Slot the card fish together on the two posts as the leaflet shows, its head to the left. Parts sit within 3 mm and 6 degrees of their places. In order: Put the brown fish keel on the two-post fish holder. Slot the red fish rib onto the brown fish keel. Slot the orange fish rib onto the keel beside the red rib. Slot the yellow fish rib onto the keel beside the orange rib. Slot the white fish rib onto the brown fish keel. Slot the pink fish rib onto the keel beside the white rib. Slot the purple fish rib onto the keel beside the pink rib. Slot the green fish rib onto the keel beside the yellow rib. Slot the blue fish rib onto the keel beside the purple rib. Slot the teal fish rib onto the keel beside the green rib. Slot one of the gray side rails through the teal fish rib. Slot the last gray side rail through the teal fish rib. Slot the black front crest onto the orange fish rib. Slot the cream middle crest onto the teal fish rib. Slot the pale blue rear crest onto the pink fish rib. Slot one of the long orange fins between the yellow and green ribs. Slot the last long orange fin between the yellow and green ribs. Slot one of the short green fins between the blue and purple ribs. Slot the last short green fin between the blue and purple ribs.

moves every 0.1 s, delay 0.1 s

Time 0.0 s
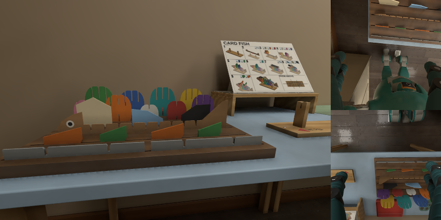C511 R541449294500600499401500484126t500425646i512574647m488574647e602405254 L457443308501600500599499517126t500575645i512426647m488426647e401420274 E490511

hold
R500498500 L500498500
R500493499e500494499 L500492499e500492498
R500486499501500500500e501486498 L500485499e501485496
R500480499e500480497 L501480499501500500500e501479496
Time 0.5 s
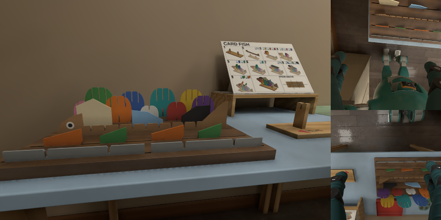C511 R541448293500600500401500484126t500425646i512574647m488574647e603405254 L457442307501600501599499517126t500575645i512426647m488426647e401420272 E490511

R500476499e499478497 L501476499e502478496
R500473499e498477496 L500472499e504477497
R501475499e499478496 L500475499e503478497
R500478499501500500500e500478496 L500478499501500500500e502479496
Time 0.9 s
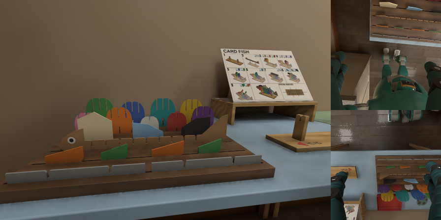C511 R541447292500600500401500484126t500425646i512574647m488574647e602405251 L458440305500600501599499517126t500575645i512426647m488426647e403419270 E490511

R500479499e500478496 L500479499e502479496
R500479499e500477496 L500478499e502478495
R500479499e500476496 L500478499e503478495
R500479499e500476495 L501479499501500500500e503478494
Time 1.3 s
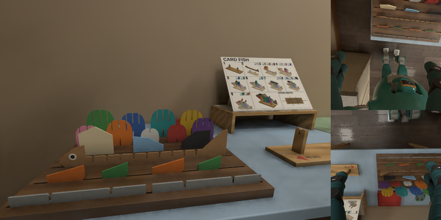C511 R541447290500600501401500484126t500425646i512574647m488574647e602407248 L458441304500600502599499517126t500575645i512426647m488426647e404422267 E490511

R501480499501500500500e500477496 L500480499e503479494
R500479500e500478497 L500479499e504479493
R500480500e500479497 L500480499e505479492
R500482500e500481499 L500482500e506481492
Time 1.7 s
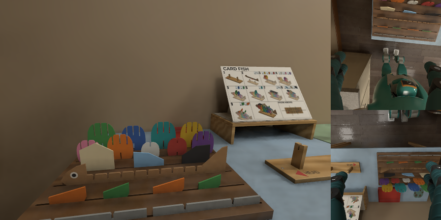C511 R542450288500600502401500484126t500425646i512574647m488574647e602407245 L458443301500600503599499517126t500575645i512426647m488426647e406423262 E490511

R500483501e501484503 L500483502e507482492
R500486503499500500500e500486504 L500488503499500500500e509482490
R500494504498500500500e499490504 L499495504e508486489
R500501505498500500500e499498507 L499503506498500500500
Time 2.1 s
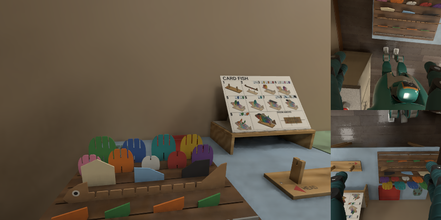C511 R542457288500600501401500484126t500425646i512574647m488574647e602413245 L458450302500600502599499517126t500575645i512426647m488426647e410428256 E490511

R500504504 L499506504
R500503502
hold
hold
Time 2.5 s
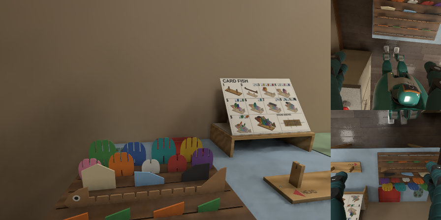C511 R541458289500600499401500484126t500425646i512574647m488574647e602414247 L458453303500600500599500517126t500575645i512426647m488426647e410429257 E490511

L496501495500495500500t500497500i500504500m500504500e494496493
L491506493500489500500t500488500i500512500m500512500e489493487
L488510492500485500500t500488500i500512500m500512500e486492483
L487510489500484500500t500489500i500511500m500511500e485492481
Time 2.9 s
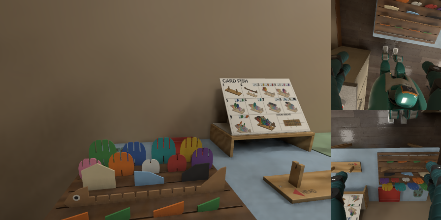C511 R542458289500600500401500484126t500425646i512574647m488574647e602415247 L455454301500600500596500528117t500568646i512434647m488434647e408428254 E490511

L486513488499483500500t500493500i500511500m500511500e486494483
L485512489499482500500t500494500i500511500m500511500e486494481
L485511489500482500500t500495500i500511500m500511500
L486512489500482500500t500494500i500511500m500511500
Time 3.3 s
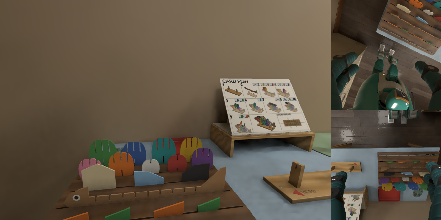C511 R542458289500600500401500484126t500425646i512574647m488574647e602415247 L448461296500600499584500555092t500557646i512448647m488448647e399425244 E490511

L486512489499482501500t500493500i500511500m500511500
L485512489499482501500t500492500i500511500m500511500
L485512490499483500500t500491500i500512500m500512500
L485512489499483500500t500491500i500512500m500512500
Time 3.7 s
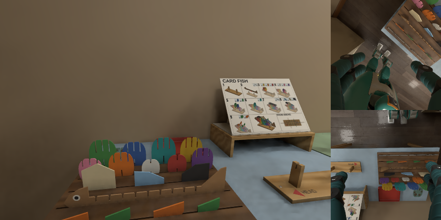C511 R542458289500600500401500484126t500425646i512574647m488574647e602414247 L442466291500600498565501576071t500549646i512461647m488461647e393427239 E490511

L486512489499482500500t500491500i500512500m500512500
L486512490499482500500t500491500i500512500m500512500
L486513490499483501500t500489500i500513500m500513500
L485513489499483501500t500488500i500513500m500513500e490503485
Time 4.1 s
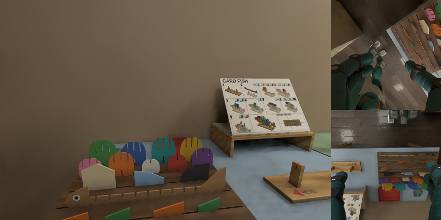C511 R542458289500600500401500484126t500425646i512574647m488574647e602414247 L436471287501600497545502589049t500540646i512473647m488473647e389429235 E490511

L485512489500482500500t500488500i500512500m500512500e489504483
L486512489500482500500t500487499i500506499m500506499e488506483
L486513489499482500500t500486499i500505499m500505499e489507485
L486512490499482500500i500501500m500501500e491505485
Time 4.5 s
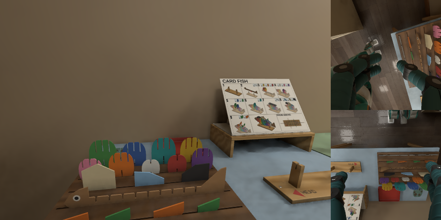C511 R542458289500600500401500484126t500425646i512574647m488574647e602415247 L429478282502600496516504599020t500523646i512485646m488485646e383432226 E490511

R500499500 L485512490499483501500t500494498i500507498m500507498
L485513489499483501500t500498500i500501500m500501500
L486513489499482500500t500495498i500504498m500504498
L486512490499482500500t500486495i500509496m500509496
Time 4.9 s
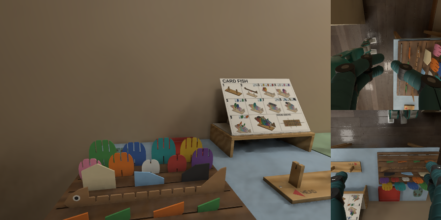C511 R542458289500600500401500484126t500425646i512574647m488574647e602414247 L423484277502600495489505599011t500516645i512489646m488489646e379435219 E490511

L485512490500483501500t500501500i500499500m500499500
L486513489500483501500t500496498i500504499m500504499
L486513489499482500500t500505504i500493503m500493503
L486512490499483500500t500498501i500500501m500500501
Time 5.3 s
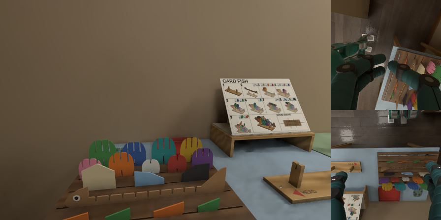C511 R542458289500600500401500484126t500425646i512574647m488574647e602415247 L417489273503600495466505594002t500512643i512492644m488492644e376438214 E490511

L488510492499486500500t500494498i500504499m500504499
L490508493499488500500t500502501i500497501m500497501
L492507494500490500500
L494506495500493501500
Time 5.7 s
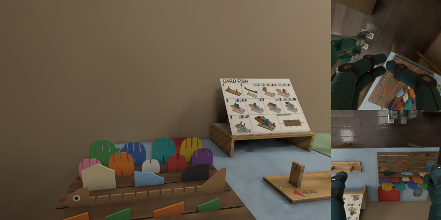C511 R542458289500600500401500484126t500425646i512574647m488574647e602414247 L412493270504600495447507584002t500510644i512491645m488491645e373441208 E490511

L497503497500496501500
hold
hold
hold
B501498499
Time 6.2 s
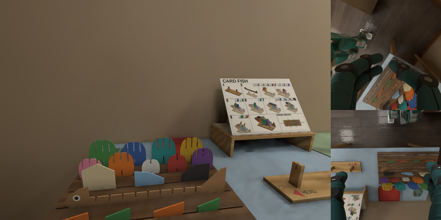C511 R542458289500600500401500484126t500425646i512574647m488574647e602414247 L411494269504600495442506582010t500514645i512487646m488487646e373443206 E490511

B502495496
B504492494
B506489492
B508485489
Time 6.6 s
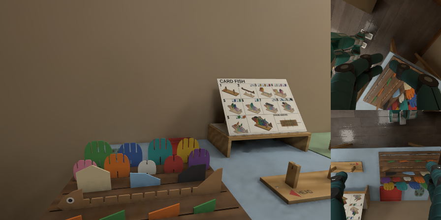C511 R541458289500600500401500484126t500425646i512574647m488574647e601414247 L411494269504600496442506582010t500514645i512487646m488487646e372443205 E490511

L500500501 B509482486
B511479484
B512476483
B513474481
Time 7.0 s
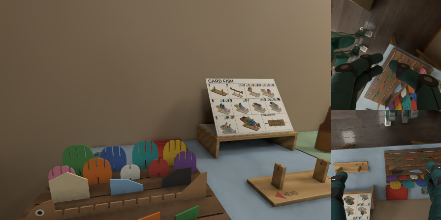C511 R541458289500600500401500484126t500425646i512574647m488574647e600415247 L411494269504600496443506582010t500514645i512487646m488487646e372443204 E490511

B514472479
B515469477
B516467475
B517465474
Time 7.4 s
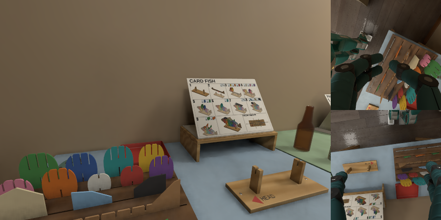C511 R541458289500600500401500484126t500425646i512574647m488574647e602414247 L411495269504600495443506582010t500514645i512487646m488487646e373443206 E490511

B518464473
B518463472
B518462472
B519461472
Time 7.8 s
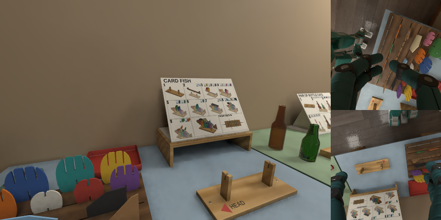C511 R541458289500600500401500484126t500425646i512574647m488574647e602414247 L411495269504600495443506582010t500514645i512487646m488487646e373443206 E490511

B519461471
B519461471
B519462471
B519462471
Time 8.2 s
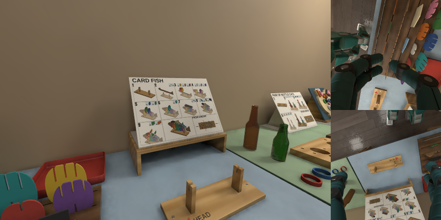C511 R542458289500600500401500484126t500425646i512574647m488574647e599414246 L411494269504600495443506582010t500514645i512487646m488487646e371443203 E490511

B518463472
B517464474
B517466475
B516467475
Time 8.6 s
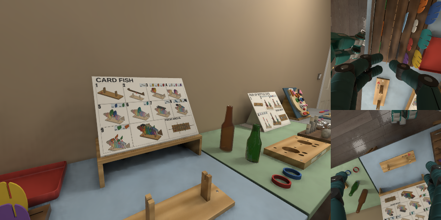C511 R542458289500600500401500484126t500425646i512574647m488574647e599414246 L411494269504600495442506582010t500514645i512487646m488487646e371443203 E490511

B515469477
B514472479
B513474481
B512476482
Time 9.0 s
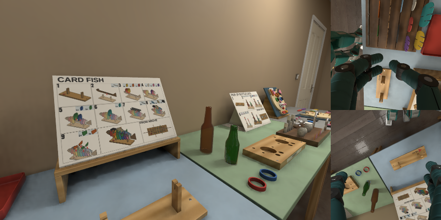C511 R542458289500600500401500484126t500425646i512574647m488574647e602414247 L411494269504600495442506582010t500514645i512487646m488487646e373443206 E490511

B511479484
B509483487
B507486489
B506489492
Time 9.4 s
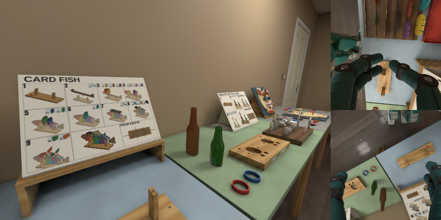C511 R542458289500600500401500484126t500425646i512574647m488574647e601414247 L411494269504600495442506582010t500514645i512487646m488487646e373443206 E490511

B504492494
B502495496
hold
hold
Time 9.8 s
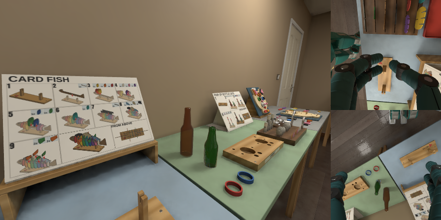C511 R542458289500600500401500484126t500425646i512574647m488574647e601414247 L411494269504600495442506582010t500514645i512487646m488487646e372443206 E490511

hold
hold
hold
hold
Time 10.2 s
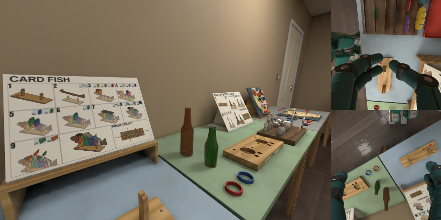C511 R541458289500600500401500484126t500425646i512574647m488574647e602414247 L411494269504600495443506582010t500514645i512487646m488487646e373443206 E490511

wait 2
E504502
E523512
E554528
E588544
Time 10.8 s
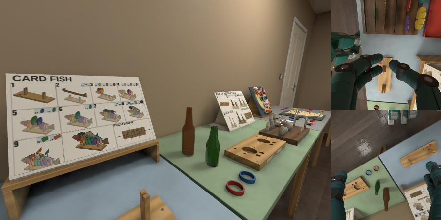C513 R544458287500600500401500489126t500425646i512574647m488574647e602414242 L413494273503600495447506584010t500514645i512487646m488487646e372442213 E493513

E611556
E618559
E606553
E577539
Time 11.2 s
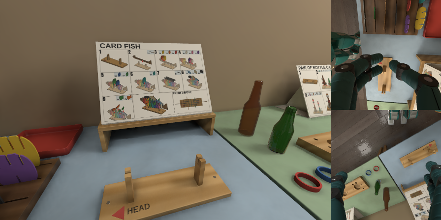C526 R565453262500600500406500534126t500425646i512574647m488574647e597409196 L441489309501600494490506599010t500514645i512487646m488487646e378437273 E520526

hold
hold
hold
hold
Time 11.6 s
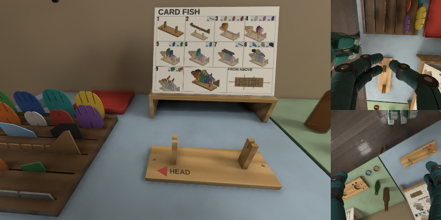C532 R570451249500600500415500553126t500425646i512574647m488574647e588407178 L458487320500600494510506599010t500514645i512487646m488487646e389436298 E531532

hold
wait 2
L489510500
L477521501
L469529501
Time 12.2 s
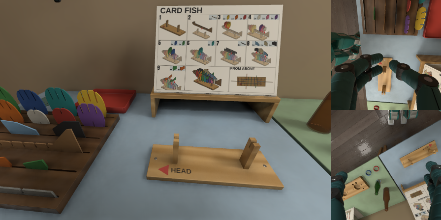C532 R570451249500600500415500553126t500425646i512574647m488574647e588407178 L457489320500600494511506599010t500514645i512487646m488487646e387436297 E532532

L464533501
L462535501
L463535501
L463535501
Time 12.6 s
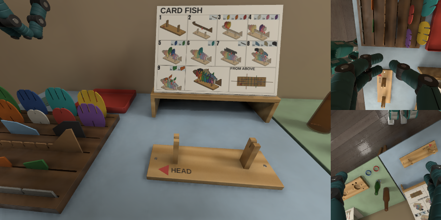C532 R570451249500600500415500553126t500425646i512574647m488574647e588407178 L440505321500600494511506599010t500514645i512487646m488487646e375445285 E532532

L462535501500500500500
L462535501e486511477
L463534501
L463534502
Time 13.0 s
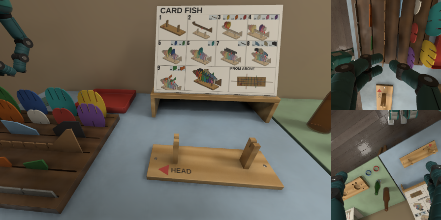C532 R570451249500600500415500553126t500425646i512574647m488574647e588407178 L425519322500600493511507599010t500514645i512487646m488487646e369449277 E532532

L462535501
L463535501
L466535501
L474530501500499500500
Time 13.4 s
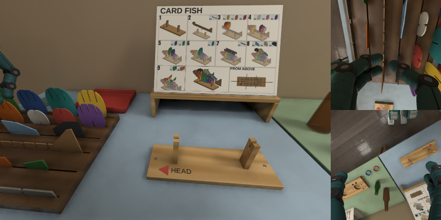C532 R570451249500600500415500553126t500425646i512574647m488574647e588407178 L406537322499600493511507599010t500514645i512487646m488487646e366450270 E532532

L484524500
L492517500
L496512500e504495507
L499506500
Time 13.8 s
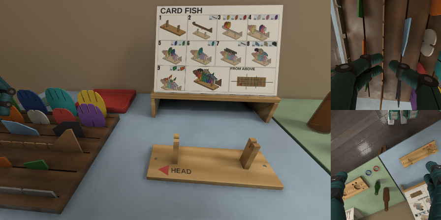C532 R570451249500600500415500553126t500425646i512574647m488574647e588407178 L400546322500600493510507599010t500514645i512487646m488487646e367449271 E532532

hold
hold
L500500500
L499502499
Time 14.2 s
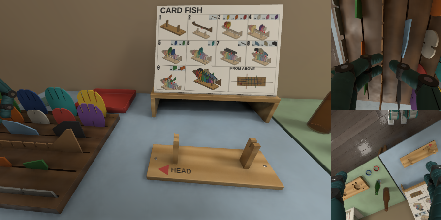C532 R570451249500600500415500553126t500425646i512574647m488574647e588407178 L399547323500600494510506599010t500514645i512487646m488487646e368448273 E532532

L495510496
L491520493500499500500e504496507
L491526493e507494514
L493528495501499500500e509496519
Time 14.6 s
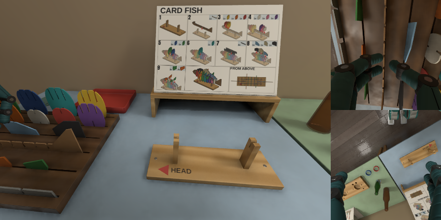C532 R570451249500600500415500553126t500425646i512574647m488574647e588407178 L397552321499600493509507599010t500514645i512487646m488487646e368447274 E532532

L496525498
L499521498
L500515500
L500510500
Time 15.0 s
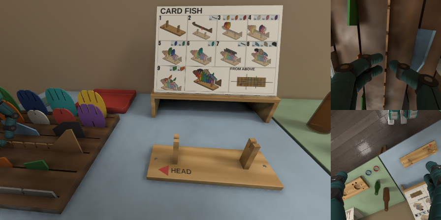C532 R570451249500600500415500553126t500425646i512574647m488574647e588407178 L395563319500600494509506599010t500514645i512487646m488487646e372447282 E532532

L500505500
hold
hold
hold
L500500500t500495500i500505500m500505500
